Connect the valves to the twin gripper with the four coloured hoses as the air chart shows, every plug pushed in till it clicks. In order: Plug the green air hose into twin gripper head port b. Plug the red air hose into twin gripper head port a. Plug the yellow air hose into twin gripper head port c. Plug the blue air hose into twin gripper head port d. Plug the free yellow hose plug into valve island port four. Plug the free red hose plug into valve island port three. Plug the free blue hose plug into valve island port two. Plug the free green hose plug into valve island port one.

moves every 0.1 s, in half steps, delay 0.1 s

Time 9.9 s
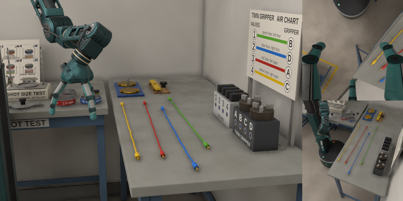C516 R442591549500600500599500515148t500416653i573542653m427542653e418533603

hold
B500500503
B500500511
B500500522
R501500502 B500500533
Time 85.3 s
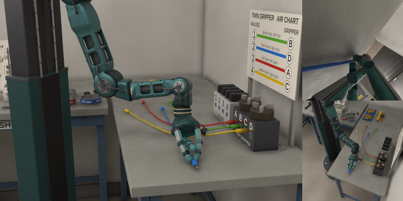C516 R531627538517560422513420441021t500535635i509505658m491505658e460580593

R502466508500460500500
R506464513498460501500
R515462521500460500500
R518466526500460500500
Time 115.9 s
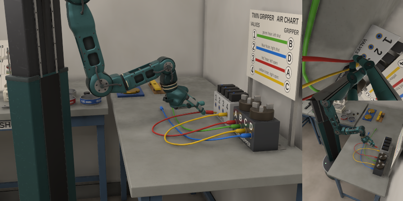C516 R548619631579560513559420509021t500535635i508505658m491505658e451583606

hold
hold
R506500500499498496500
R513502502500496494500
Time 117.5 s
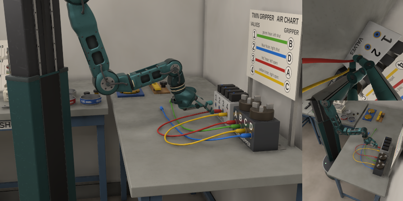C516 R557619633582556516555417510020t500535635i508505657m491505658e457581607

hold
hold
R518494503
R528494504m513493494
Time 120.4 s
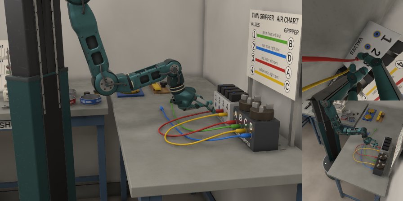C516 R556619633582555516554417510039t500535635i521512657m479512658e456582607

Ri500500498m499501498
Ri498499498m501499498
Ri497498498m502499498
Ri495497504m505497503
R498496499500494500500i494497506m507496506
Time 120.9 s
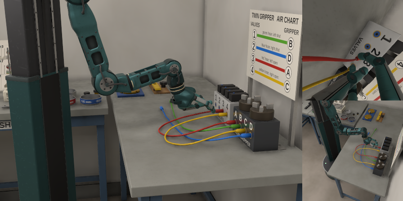C516 R556619633582555516554417510040t500535635i521512655m478513655e456582607

R495490497500486500500i495497505
R489482497498476501500m505497502
R482474501499466502500i495497500
R468472512499460502500i498499500
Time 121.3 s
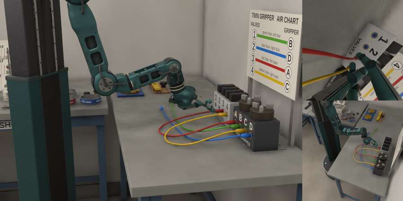C516 R555617633580555523553417515033t500535635i517510661m483510661e455582606

R457474524501458502500
R448482537500460500500
R444488544498460501500
R444494549499458502500i501500501
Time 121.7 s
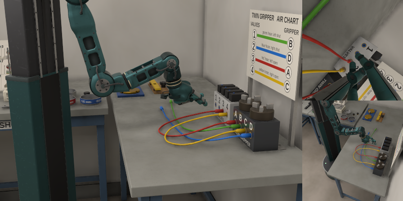C516 R547612637569556545547417530030t500535635i515508661m485509661e453583604

R446498548499458502500
R448502547500460500500
R448504549498460501500
R449506551499458502500i501500500
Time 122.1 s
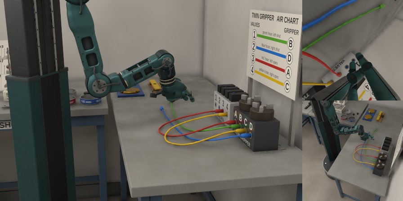C516 R535611648553558562537418544031t500535635i516509662m485509661e450583604

R449506551499458502500
R449510551498458501500
R449512551498458501500i499500500
R454512549500460500500
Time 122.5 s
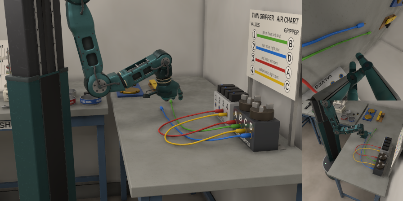C516 R523613659532559574523419554031t500535635i516509662m485509661e449583605

R460514546500460500500
R467514537498462501500
R475514528498466501500
R486510517498474501500
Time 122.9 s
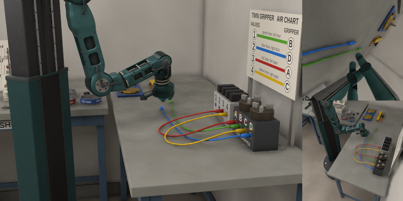C516 R514616669510560580507420559031t500535635i515509662m485509661e451583607

R494506508500484500500
R497502503
R498502501500498500500
hold
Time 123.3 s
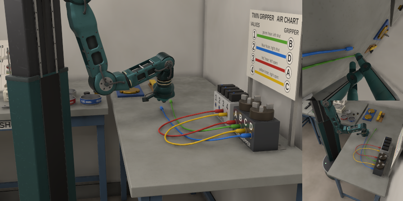C516 R512617671499560580499420560031t500535635i515509662m485509661e453582609

hold
R500508500
R499518498
R499526498
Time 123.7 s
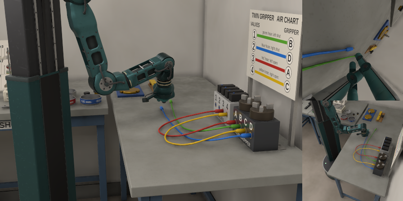C516 R512619671499560580499420560031t500535635i515509662m485509661e453582609

R499530498
R500532500
R500532500
R500528500
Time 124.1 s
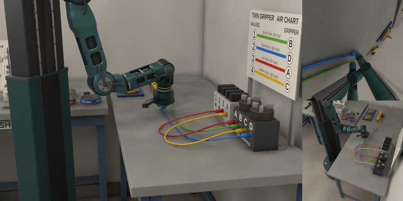C516 R512625671499560580499420560031t500535635i515509662m485509661e453582608

R499524498
R500518500
R500512500
hold
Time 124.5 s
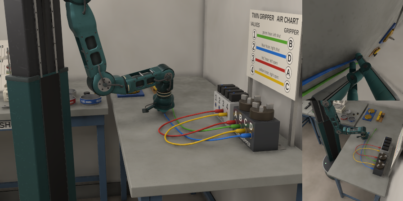C516 R512630671499560580499420560031t500535635i515509662m485509661e452582608

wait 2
Ri506503501m494503500
Rm501499499
Ri501500500m510494496
Ri493496498m514492495
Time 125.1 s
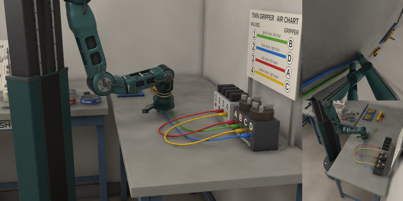C516 R512630671499560580499420560035t500535635i519511663m483510661e452582608

Ri491495498m514492494
Ri493496498m513492493
Rm513492493
Ri499499499m513492493
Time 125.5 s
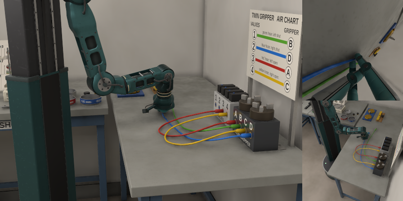C516 R512630671499560580498420560022t500535635i513507661m493504658e452582608

Ri497498499
Ri495497498
Rm512493493
hold
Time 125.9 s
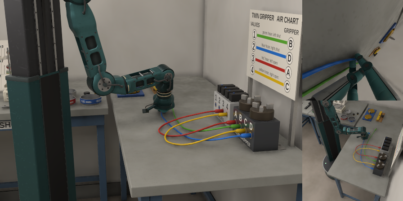C516 R512630671499560580498420560021t500535635i513507661m494503657e452582608

Ri494497498
Ri493496497
Ri506503501m495503500
Rm494503501
Ri506503501
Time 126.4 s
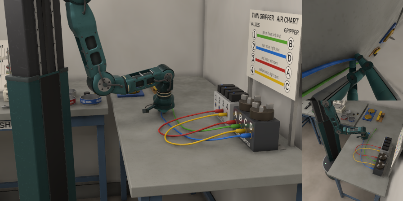C516 R512630671499560580498420560022t500535635i513508661m494504657e452582608

Ri506503500m494503500
Ri506503500m494503500
Ri506503500m494503500
R500500500i506503500m494503500
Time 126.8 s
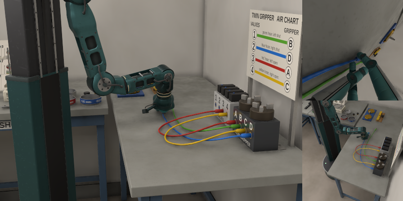C516 R512630671499560580499420560032t500535635i520512661m487507657e452582608

Ri506503500m494503500
Ri506503499m494503499
Ri506503499m495503499
Ri505503499m497502499
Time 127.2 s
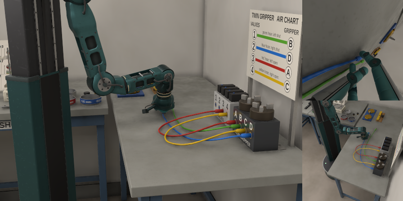C516 R512630671499560580499420560043t500535635i527516661m481511657e452582608

Ri502501499m500500498
Ri499499498m502499498
R500496500i490494501m504497504
R500474500i488493502m505497507
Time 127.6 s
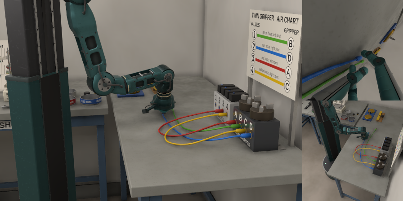C516 R512630671499560580499420560046t500535635i530517660m479512654e452582608

R500450500
R500440500501500502500
R500444500i495497500m504498500
R500466500i496498500m501499500
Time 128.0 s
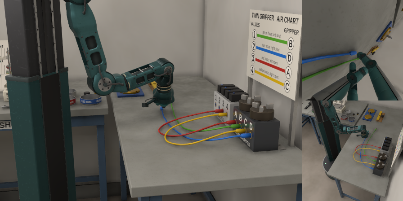C516 R511622671499560580499420560035t500535635i519511662m483510662e453582608

hold
hold
R500500500
R500500500
R498508499500506500500
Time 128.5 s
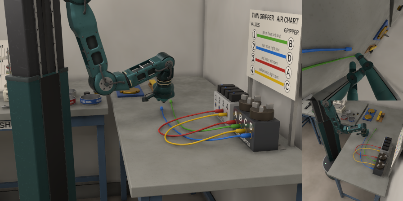C516 R512617671498560580499420560031t500535635i515509662m484509662e454582609

R495520497499512498500
R493526496499514498500
R494528495500512500500
R497532497500508500500
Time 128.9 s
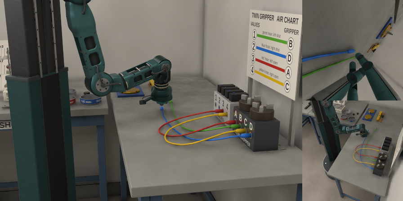C516 R511621671505560580503420560031t500535635i515509662m484509662e450583608

R499534498500506500500
R500530500
R498524501
R500516500
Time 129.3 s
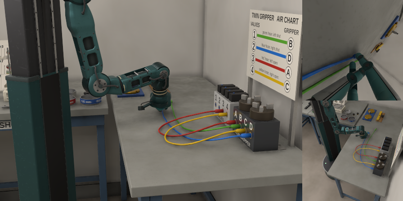C516 R511628670507560580506420560031t500535635i515509662m484509662e448583607

R499512498
hold
hold
hold
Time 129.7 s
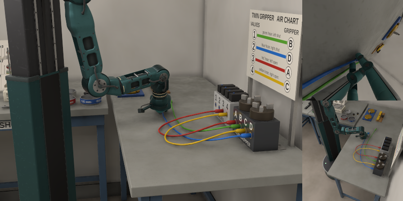C516 R510630670507560580506420560031t500535635i515509662m484509662e448583606

Ri506503501m494503500
Rm497502500
Ri498499499m506496498
Ri488493496m514492495
Ri487493496m514492495
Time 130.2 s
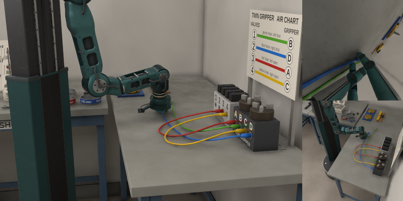C516 R510630670507560579506420560032t500535635i517510662m485509661e448583606

Ri490494496m511494495
Ri492495496m513492493
hold
Ri492495496
